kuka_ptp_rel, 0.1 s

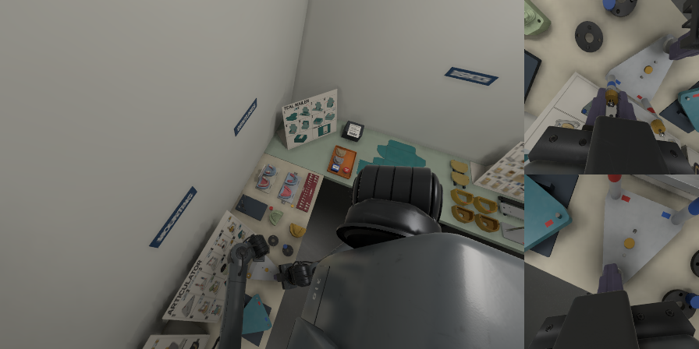R joints -30 22 -53 91 22 -30 2, 108 -62 42, 34 23 -91, 57 -82 0, 0. L joints 20 -5 -72 67 -57 -68 -27, 232 -120 112, -1 -1 -100, -45 89 0, 21. Torso joints 744. Base. Camera 188 -59 1018, 21 -43 -88, -90 -43 0

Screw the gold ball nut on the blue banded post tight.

R: GRIP(0.4)
L: PTP_REL {A1 2.79, A2 -0.41, A3 -3.88, A4 -0.56, A5 -1.72, A6 3.26, A7 -6.97}
L: GRIP(0.0)
